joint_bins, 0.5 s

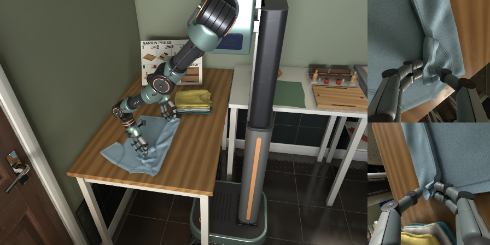R joints 23 -1 34 24 -88 18, 356 -135 815, -48 41 -77, 73 -29 -62, 22, tips 0 -20 145, 12 19 147, -12 19 146. L joints 33 -10 22 -13 -78 -17, 428 160 815, -36 13 -92, -80 47 37, 23, tips 0 20 146, 12 -20 147, -12 -19 147. Torso joints 931. Base. Camera -28 1102 1740, 20 -77 -60, -98 -21 -5

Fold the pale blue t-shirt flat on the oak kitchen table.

130 128 125 128 129 128 45 128 128 128 128 128 128 128 128 128 135 128 116 129 133 130 45 128 128 128 128 128 128 128 128 128 128 128 128 128
